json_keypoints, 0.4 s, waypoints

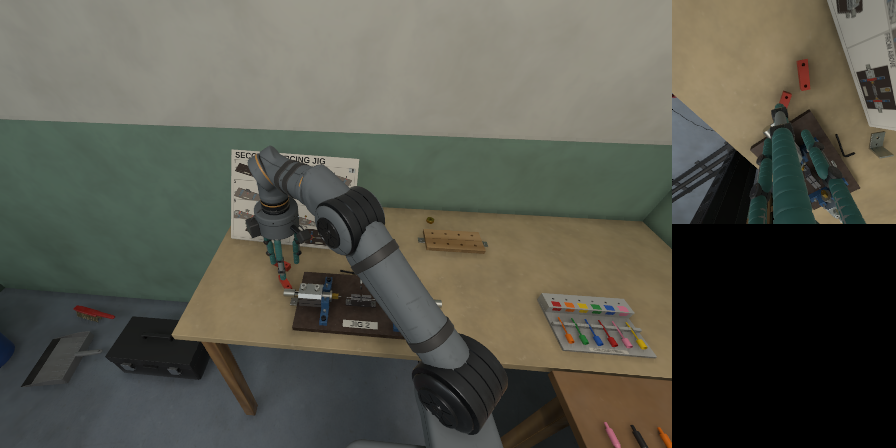R 539 366 106, -1 2 -100, 99 14 -1, 58. Base. Camera 24 179 715, 75 7 -66, 9 -100 0
{"arm": {"points": [539.7, 364.1, 225.6, 500.0, 360.8, 105.9, 577.3, 371.4, 105.4]}, "base": [0.0, 0.0, 0.000]}

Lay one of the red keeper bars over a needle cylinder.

{"arm": {"points": [544.6, 380.7, 178.9, 504.9, 377.3, 59.2, 582.4, 386.0, 58.7]}, "base": [-0.2, 0.1, 0.000]}
